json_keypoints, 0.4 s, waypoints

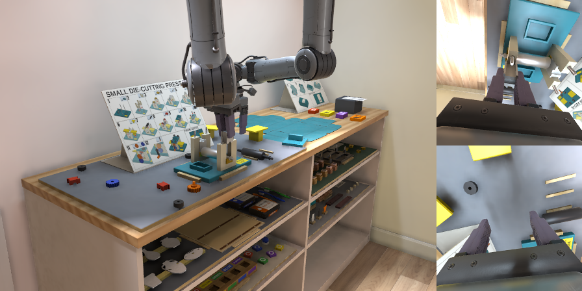R 365 -321 929, 0 0 -100, -100 6 0, 74. L 226 -99 986, 0 -21 -98, 100 -1 0, 22. Base. Camera -496 834 1307, 60 -74 -30, -78 -63 0
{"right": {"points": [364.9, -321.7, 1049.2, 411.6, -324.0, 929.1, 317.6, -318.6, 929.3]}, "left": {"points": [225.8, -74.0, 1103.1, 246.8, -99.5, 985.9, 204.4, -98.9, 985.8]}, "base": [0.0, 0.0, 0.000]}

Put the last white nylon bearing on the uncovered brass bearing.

{"right": {"points": [364.9, -321.9, 1049.3, 411.6, -324.1, 929.1, 317.6, -318.8, 929.4]}, "left": {"points": [225.8, -74.0, 1100.1, 235.8, -99.4, 982.8, 215.4, -99.1, 982.8]}, "base": [0.0, -0.1, 0.000]}
